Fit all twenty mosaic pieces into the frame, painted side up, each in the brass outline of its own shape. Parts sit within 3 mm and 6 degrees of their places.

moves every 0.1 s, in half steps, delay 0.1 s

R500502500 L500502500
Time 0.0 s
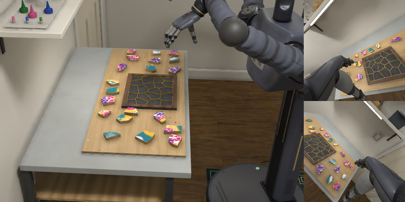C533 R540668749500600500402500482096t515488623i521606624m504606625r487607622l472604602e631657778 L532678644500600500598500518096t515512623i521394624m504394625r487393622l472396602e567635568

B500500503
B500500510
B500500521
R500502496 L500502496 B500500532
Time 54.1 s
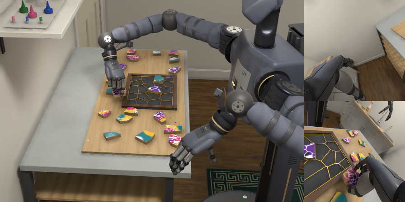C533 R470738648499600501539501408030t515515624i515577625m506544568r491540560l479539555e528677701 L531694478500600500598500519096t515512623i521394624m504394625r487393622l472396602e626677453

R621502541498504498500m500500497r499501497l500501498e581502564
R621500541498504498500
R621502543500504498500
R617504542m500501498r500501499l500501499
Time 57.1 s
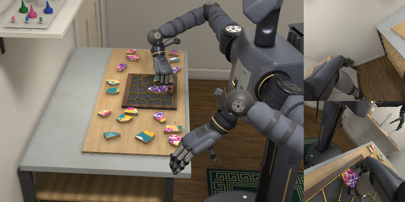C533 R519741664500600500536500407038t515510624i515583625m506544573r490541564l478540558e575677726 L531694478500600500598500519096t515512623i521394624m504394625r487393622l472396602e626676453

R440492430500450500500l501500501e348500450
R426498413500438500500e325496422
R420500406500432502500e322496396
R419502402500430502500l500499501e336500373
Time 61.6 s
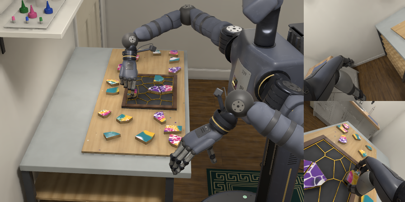C533 R482742652500600500498500400027t515518624i515576625m506545563r490542556l478542551e548678717 L531694478500600500598500519096t515512623i521394624m504394625r487393622l472396602e626676453

R502514500t500503500i500497500
R502510500t500499500i500501500
Rt500498500i500502500
Rt500497500i500503500
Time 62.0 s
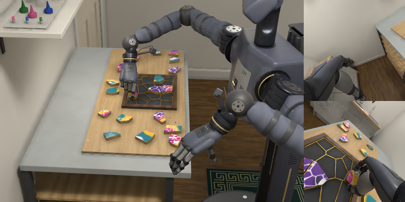C533 R482745652500600500498500400029t515517624i515577625m506545563r490542556l478542551e548679717 L531694478500600500598500519096t515512623i521394624m504394625r487393622l472396602e626676453

Rt500497500i500503500
Rm500500501r500500501l500500501
Rm500499505r500499502l500499501
Rm500498507r500498506l501498505
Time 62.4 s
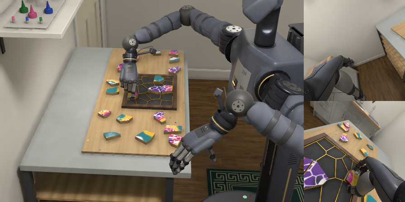C533 R483745652500600500498500400034t515513624i515580625m506545563r490542557l478542552e548679717 L531694478500600500598500519096t515512623i521394624m504394625r487393622l472396602e626676453

R502498500m500499507r500499504l500499503
R502490500m500500506l500499502
R502480498t500501500m500501505r500500505l500499505
R493476487500504500500t501505500i501495500m500500502r500499504l501499504
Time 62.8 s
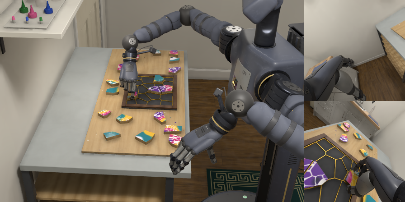C533 R482744652500600500498500400034t515513624i515581625m506543572r490541561l478540555e548678717 L531694478500600500598500519096t515512623i521394624m504394625r487393622l472396602e626676453

R479478472500512500500t500502500i500497500m500500501r500499504l501500504
R458484448500522500500t500504500i500496500r500500501l500500501
R440492428500530500500t500499500i500501500r500500501e426492451
R428498409498538500500i500501500e415488435 Le481492496
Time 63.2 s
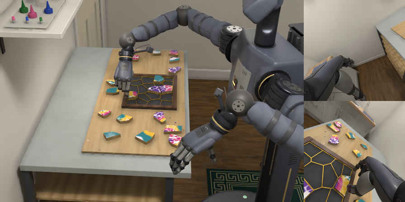C533 R476739644500600500486500401028t515517624i515577625m506543574r490540566l479539560e544678714 L531694478500600500598500519096t515512623i521394624m504394625r487393622l472396602e626676453

R421502402498540500500e411488423
R426510407500538502500
R437514418500534502500
R456516442500524502500
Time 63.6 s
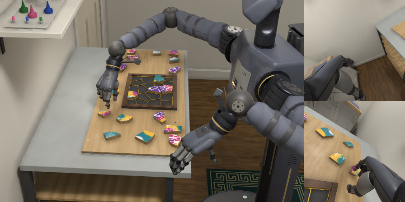C533 R459741625501600500460500408030t515515624i515578625m506543574r490540566l478539560e528675702 L531694478500600500598500519096t515512623i521394624m504394625r487393622l472396602e626677453

R474518467500516502500
R490512485
hold
hold
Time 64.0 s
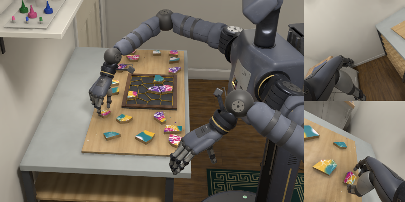C533 R453743618500600500451500413030t515515624i515578625m506543574r490540566l478539560e522675694 L531694478500600500598500519096t515512623i521394624m504394625r487393622l472396602e626677453

hold
hold
R502508502
R502516502t500504500i500496500
R504518502t500505500i500495500
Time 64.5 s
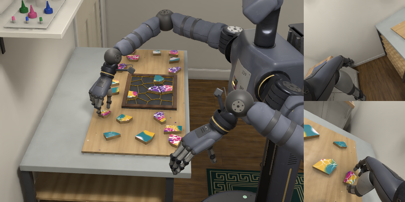C533 R453744618500600500451500413030t515515624i515578625m506543574r490540566l478539560e522675694 L531694478500600500598500519096t515512623i521394624m504394625r487393622l472396602e626677453

R504516502t500505500i500495500
Rt500504500i500495500
R504502500t500504500i500495500
Rt500499500i500499500
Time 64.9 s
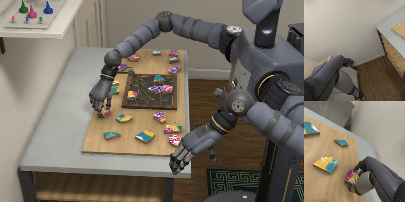C533 R453747618500600500451500413022t515520625i515572626m506543574r490540566l478539560e521676694 L531694478500600500598500519096t515512623i521394624m504394625r487393622l472396602e626677453

R504498500t500504499i500496499r500500499
R504486500t501509498i501492498m500500497r500500497l501501497
R504470502t501511498i501490498
R515464510500504500500t500511498i501490498m500500497r500500497e502484502
R529466525500510500500i501489498m500500497r500500497l501500498e514478517
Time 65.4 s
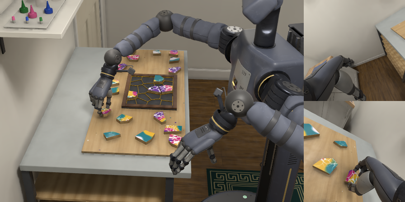C533 R453744618500600500451500413021t515521624i515571625m506543572r490540564l479540557e522675694 L531694478500600500598500519096t515512623i521394624m504394625r487393622l472396602e626677453

R547474547500516500500m500500497r500500497l500500498
R565484565500522500500t501511498m500500497r500500497l500500498
R583496580500528500500m500500497r500500497l500500498
R590500587500530500500m500500497l500501498
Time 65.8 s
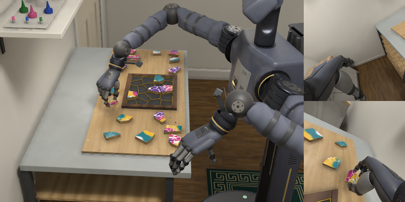C533 R462738627500600500441500419021t515521624i515571625m506543568r490540560l479540555e531671705 L531694478500600500598500519096t515512623i521394624m504394625r487393622l472396602e626676453

R594500589500530498500m500500497r500501498l500501498
R594502589502530498500
R592502589502530498500m500501498r500501498l500501498
R592502589500532500500
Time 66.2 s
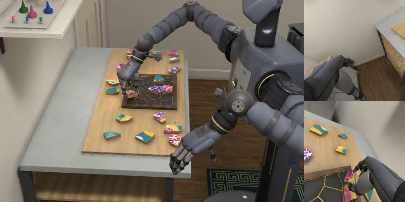C533 R482738646500600499425499434021t515521624i515571625m507543565r490541558l478541552e556675721 L531694478500600500598500519096t515512623i521394624m504394625r487393622l472396602e626676453

R592504591500532500500e627540525
R590506589502530498500m500501499r499502499e624542513
R583508580502526498500e613536500
R572512571502524498500e591524490
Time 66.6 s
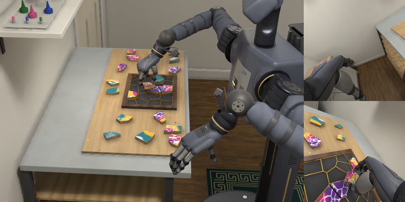C533 R501738664499600499411499454021t515521624i515571625m506545563r490541556l478542551e588684727 L531694478500600500598500519096t515512623i521394624m504394625r487393622l472396602e626677453

R550514551500516498500
R531516531500510498500
R516510514
hold
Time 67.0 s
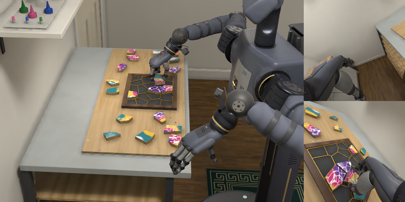C533 R512741675500600500406500466021t515521624i515571625m506545563r490543556l478542551e607689724 L531694478500600500598500519096t515512623i521394624m504394625r487393622l472396602e626677453

hold
hold
R502508504
R500514504500502500500
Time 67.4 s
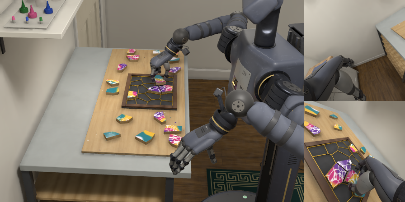C533 R512741676500600500406500466021t515521624i515571625m506545563r490543556l478542551e608689724 L531694478500600500598500519096t515512623i521394624m504394625r487393622l472396602e626677453

R500518502
R500516502t501508499i501492499
R502512502t500503500i500497500
R504508500t500499500i500501500
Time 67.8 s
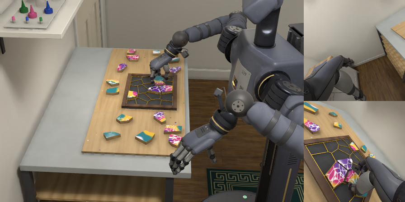C533 R512744676500600500406500467022t515521624i515571625m506545563r490543556l478542551e607688724 L531694478500600500598500519096t515512623i521394624m504394625r487393622l472396602e626677453

Rt500498500i500502500
R502502502t500497500i500503500
hold
Ri500502500m500499502r500499501l500499501
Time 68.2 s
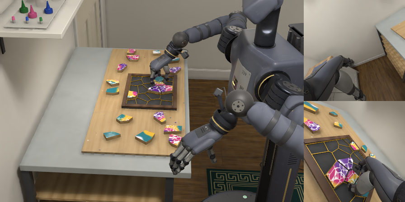C533 R512745676500600500406500467026t515519624i515574626m506545563r490543556l478542551e607688724 L531694478500600500598500519096t515512623i521394624m504394625r487393622l472396602e626677453

Ri500502500m500499505r500497503
Rm500500506r500498506l501498505
Rm500500506r500499504l501499504
R502490502m500500506r500500503
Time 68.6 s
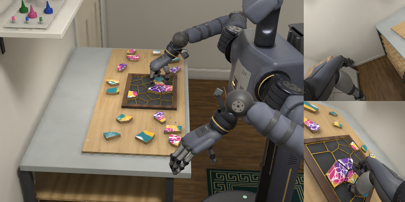C533 R512745676500600500406500467027t515518624i514576626m506545568r490540560l478540554e607688724 L531694478500600500598500519096t515512623i521394624m504394625r487393622l472396602e626677453

R504480504t500496500i500503500m500499505r500500502l501499503
R508476515500504500500t500495500i500505500r500500502
R514478533500508500500r500500502e508510497
R522484560498514500500r500500502l500500502
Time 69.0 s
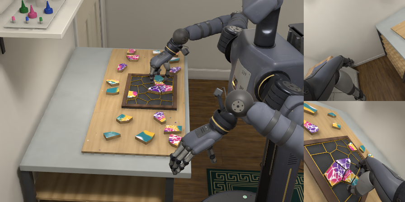C533 R513741678500600500405500469032t514514624i514580626m506544574r490540563l479539558e609688724 L531694478500600500598500519096t515512623i521394624m504394625r487393622l472396602e626677453

R531492585500520500500r500500502
R537498605500526500500r500500502e550504481
R540500614500528500500e548508479
R541502618500530500500e538502482
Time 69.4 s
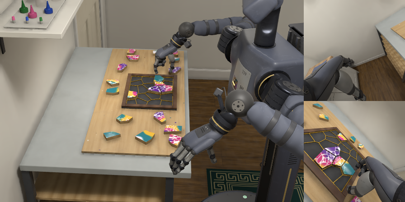C533 R519739697500600499401500484034t514513624i514581626m506544574r490540566l479539559e622690718 L531694478500600500598500519096t515512623i521394624m504394625r487393622l472396602e626677453

R543502618500530500500e529498485
R541504618500530500500e521504488
R540506616502528500500e509506493
R537512607502526500500
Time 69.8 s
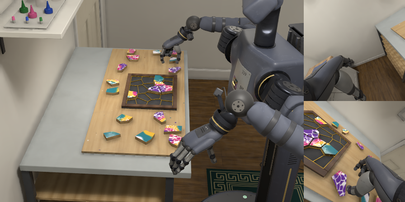C533 R528739722499600499400500506034t514513624i514581626m506544574r490540566l479539559e633692712 L531694478500600500598500519096t515512623i521394624m504394625r487393622l472396602e626677453

R532516591502522500500
R523518564500516500500
R516518541500510500500
R508512519
